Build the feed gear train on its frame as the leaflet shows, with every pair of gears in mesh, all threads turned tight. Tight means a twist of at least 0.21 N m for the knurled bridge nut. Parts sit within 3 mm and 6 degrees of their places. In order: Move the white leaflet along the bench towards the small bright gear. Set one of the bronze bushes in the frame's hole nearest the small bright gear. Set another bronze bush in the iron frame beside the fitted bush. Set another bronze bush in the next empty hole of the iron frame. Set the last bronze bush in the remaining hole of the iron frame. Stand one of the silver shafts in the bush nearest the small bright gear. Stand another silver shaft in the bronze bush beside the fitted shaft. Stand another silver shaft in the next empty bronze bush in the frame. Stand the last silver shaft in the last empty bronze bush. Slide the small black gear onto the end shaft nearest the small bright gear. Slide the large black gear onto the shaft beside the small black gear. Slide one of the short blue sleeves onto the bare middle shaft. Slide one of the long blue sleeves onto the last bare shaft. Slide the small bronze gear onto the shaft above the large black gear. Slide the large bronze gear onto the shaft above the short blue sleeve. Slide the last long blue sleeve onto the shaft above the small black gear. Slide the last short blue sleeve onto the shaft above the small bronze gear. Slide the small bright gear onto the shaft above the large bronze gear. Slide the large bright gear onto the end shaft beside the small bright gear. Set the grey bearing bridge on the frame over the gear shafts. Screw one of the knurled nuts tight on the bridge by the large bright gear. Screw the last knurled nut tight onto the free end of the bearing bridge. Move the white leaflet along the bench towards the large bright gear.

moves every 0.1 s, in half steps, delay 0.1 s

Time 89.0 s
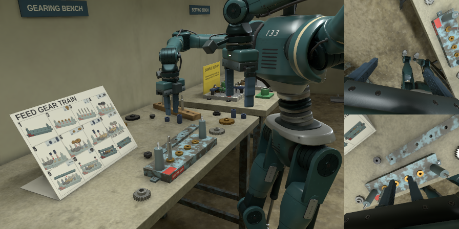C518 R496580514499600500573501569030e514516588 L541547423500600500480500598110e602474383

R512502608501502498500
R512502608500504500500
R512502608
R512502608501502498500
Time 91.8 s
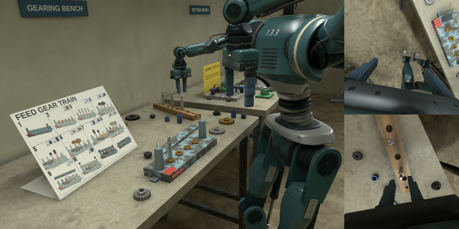C518 R507590627500600500582500557030e582524634 L541547423500600500480500598110e602473383

R500540500
R500540500
R500540500
R500540500
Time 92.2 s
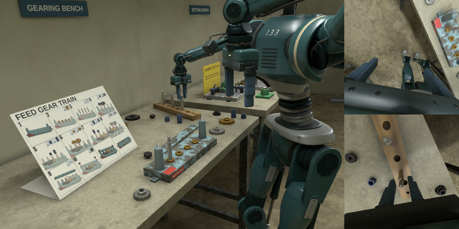C518 R507600627500600500582500557030e580523634 L541547423500600500480500598110e602473383

R500536500
R501530498
R500518500
R500506500
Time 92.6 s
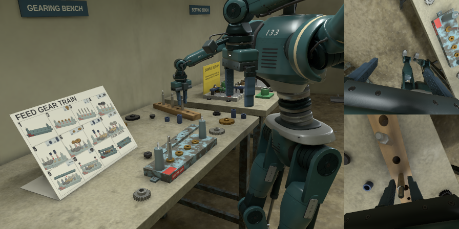C518 R507606627500600500582500557030e578523634 L541547423500600500480500598110e602473383

hold
R500498500500500500470
hold
R500500500
hold
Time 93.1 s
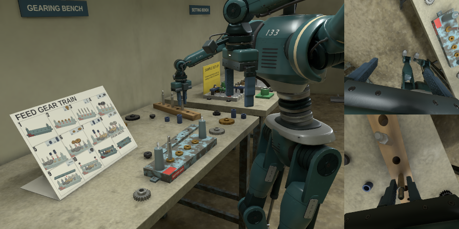C518 R507605627500600500582500557014e578523634 L541547423500600500480500598110e602473383

hold
hold
R500498500
R500482500
R500462500
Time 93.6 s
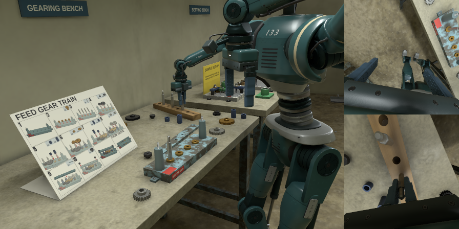C518 R507605627500600500582500557014e578523634 L541547423500600500480500598110e602473383

R500450500
R500448500e515508500
R500444500
R500442496
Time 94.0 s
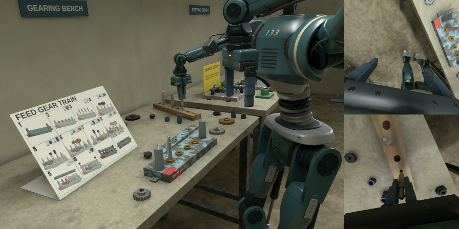C518 R507595627500600500582500557013e582524634 L541547423500600500480500598110e602474383

R498446467
R496452434500498500500
R494472407500496500500
R493492394500496500500
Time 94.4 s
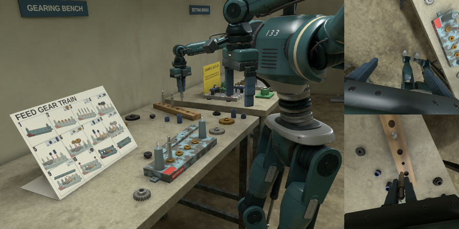C518 R507584617499600500582500558013e580523634 L541547423500600500480500598110e602474383

R494500387500496500500
R492500385498496499500
R494502387498496499500
R494502386498494499500
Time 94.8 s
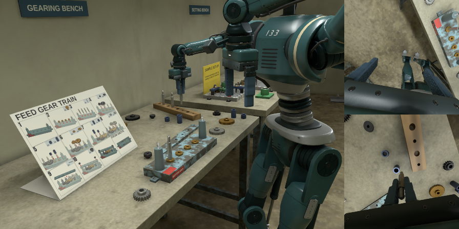C518 R505584593500600500580500560013e568522632 L541547423500600500480500598110e602474383

R494500387
R494500386500496500500e411486469 Le500498500
R494500387500496500500
R491498389499496502500
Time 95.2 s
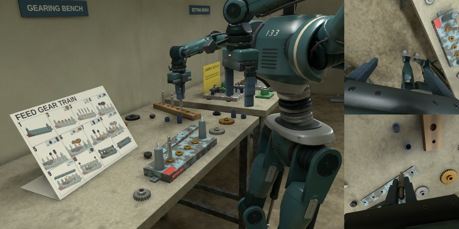C518 R505584568500600501578500563013e549520626 L541547423500600500480500598110e602473383

R494502387498496499500
R492502387498494499500
R494502387e412490424
R494500387499496502500
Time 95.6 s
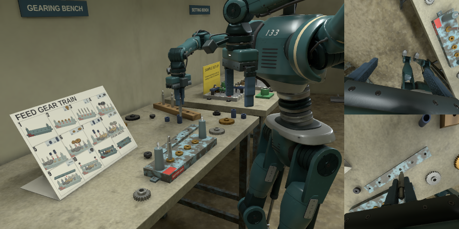C518 R503584544501600500575500566013e529518611 L541547423500600500480500598110e602473383

R492498387499496502500
R492500387500494500500
R494500387
R494502387497496501500e452500399
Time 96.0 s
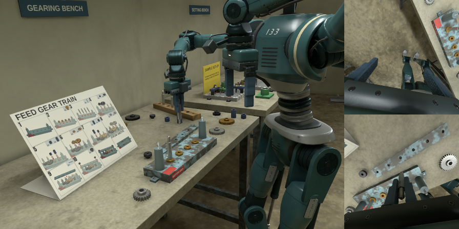C518 R502585519501600500573499568013e514518590 L541547423500600500480500598110e602473383

R494500387497496501500e461498394
R493500389499494502500
R493502398
R493508415498496499500
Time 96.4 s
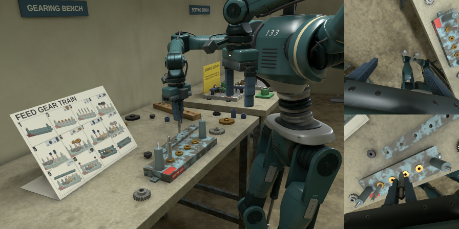C518 R501585495500600500571500571013e507519567 L541547423500600500480500598110e602473383

R495516444
R497522471
R500516489499500502500
hold
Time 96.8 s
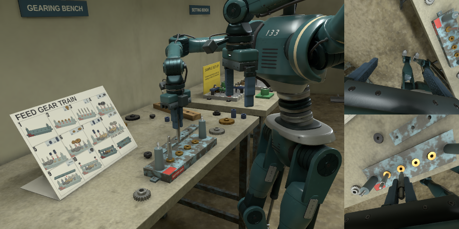C518 R501589484500600499570500571013e507522559 L541547423500600500480500598110e602473383

hold
R499498502
hold
hold
R499520502
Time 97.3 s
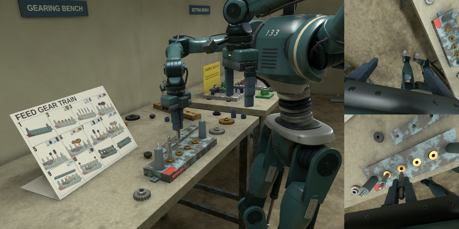C518 R501589484500600499570500571013e507521559 L541547423500600500480500598110e602473383

R499540502
R499544502
R500532500
R502526501
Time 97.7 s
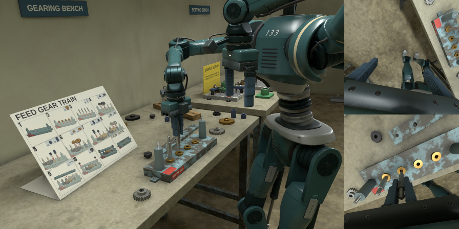C518 R500596484500600499570500571013e507526559 L541547423500600500480500598110e602473383

R500520500
R500512500
R500504500502500501500
R500500500
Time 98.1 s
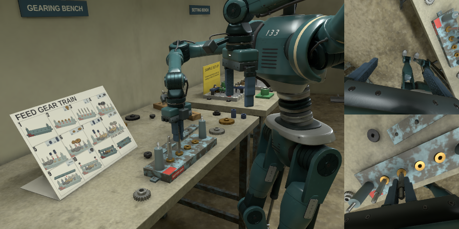C518 R501600484500600499570500571013e507527558 L541547423500600500480500598110e602473383

hold
R500502500
R500512500
R500524500
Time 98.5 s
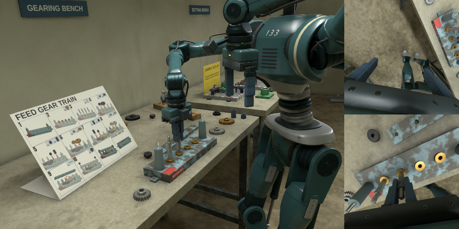C518 R501601484500600500570500571013e507528558 L541547423500600500480500598110e602473383

R500520500
R500508500500500500512
hold
hold
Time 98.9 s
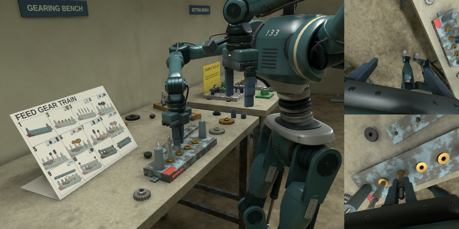C518 R501603484500600500570500571023e507529558 L541547423500600500480500598110e602473383

hold
R500498500
R500482500
R500464500
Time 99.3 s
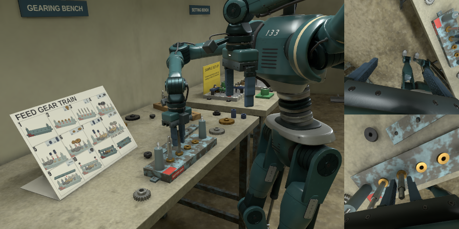C518 R501603484500600500570500571025e507528558 L541547423500600500480500598110e602473383

R500452500
R500450500
R500450500
R500448504
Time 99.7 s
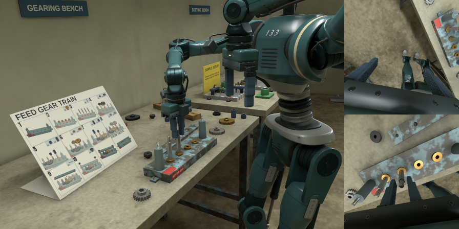C518 R501593484500600500570500571025e507523559 L541547423500600500480500598110e602473383

R500442517
R498440538500500500504
R498458570500502500500e510468571
R497484598
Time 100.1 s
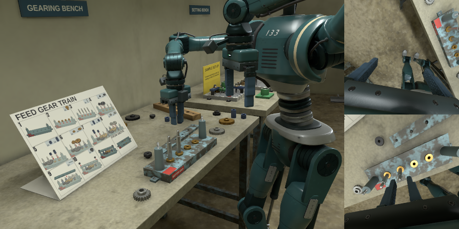C518 R500580493499600500570501571029e508516568 L541547422500600500480500598110e602474383

R496500611500502500500
R498502613500502500500
R498502613501504498500
R496502611
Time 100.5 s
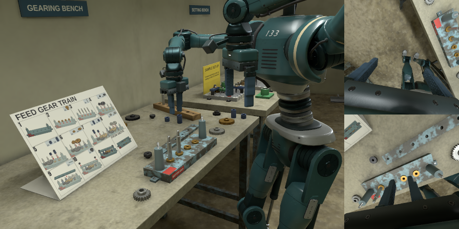C518 R499580514499600499571501570029e515517591 L541547423500600500480500598110e602474383

R496502611501502498500
R496502611500502500500e563500586
R496502611502504501500
R496502611
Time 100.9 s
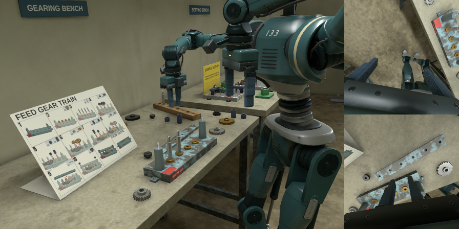C518 R498580538499600499573501569029e528517610 L541547423500600500480500598110e602473383

R498502611501502498500
R496500611501504498500
R496500611
R495502610
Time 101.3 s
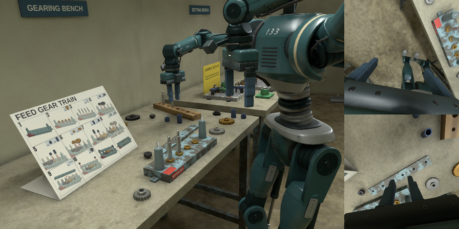C518 R497581562500600500574500567029e545519623 L541547423500600500480500598110e602473383

R495502610500502500500
R496502611500504500500
R497500609
R496500611502502501500
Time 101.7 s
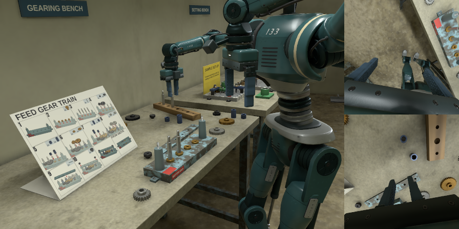C518 R496581586500600499576501565029e559520630 L541547423500600500480500598110e602473383

R496502613502504501500
R496502611e537510509
R495502610500502500500e529508507
R495500610500502500500e520506504
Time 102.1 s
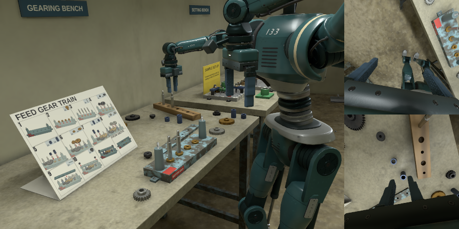C518 R495581610500600500577500564029e568522632 L541548423500600500480500598110e602474383

R495500610500504500500e512500503
R495502608e504500501
R496506600502502501500e498500499
R497510583502502501500
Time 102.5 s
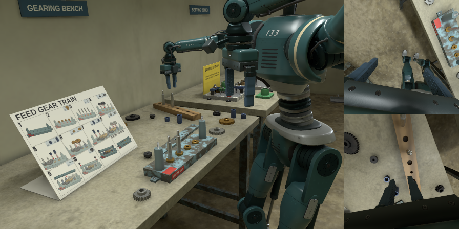C518 R494582634500600499578501562029e569522633 L541547423500600500480500598110e602474383

R497516555
R497520529
R498516510
hold
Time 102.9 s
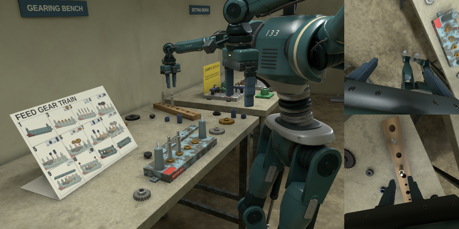C518 R493585644500600500579501562029e568522632 L541547423500600500480500598110e602474383

hold
hold
R500516500500502500500
R498534499
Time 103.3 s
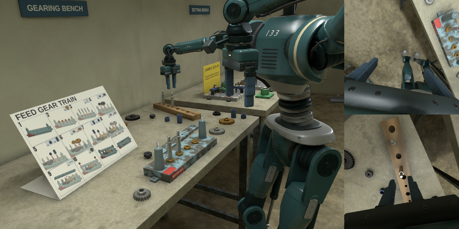C518 R493587644499600500579501561029e568522632 L541547423500600500480500598110e602474383

R498542499
R498540499
R500538500
R500538500500502500500
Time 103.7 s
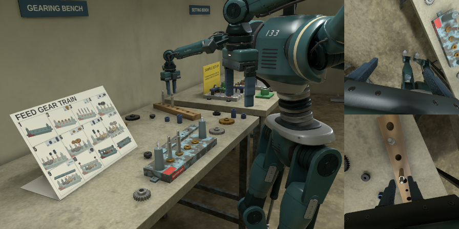C518 R493595644500600500579500561029e566523632 L541547423500600500480500598110e602474383

R500540500
R500540500
R501534498
R502528501
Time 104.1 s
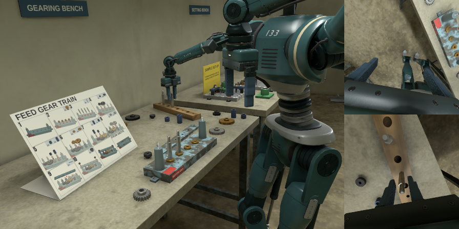C518 R493604644500600500580500560029e563524631 L541547423500600500480500598110e602474383

R502516501
hold
hold
R500500500500500500470
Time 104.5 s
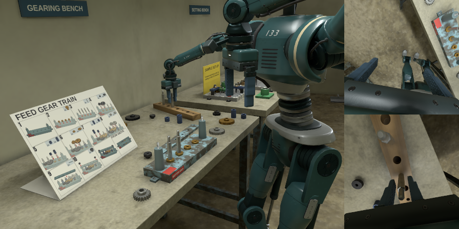C518 R493606644500600500580500560029e563524631 L541547423500600500480500598110e602474383

hold
hold
hold
hold
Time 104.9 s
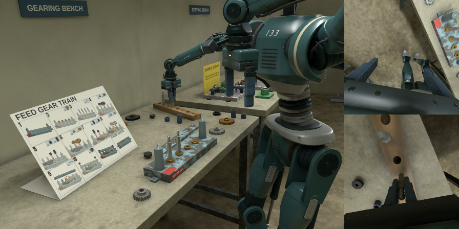C518 R493606644500600500580500560014e563524631 L541547423500600500480500598110e602474383

hold
R500496500
R498480499
R498464499
R500454500
R500450500
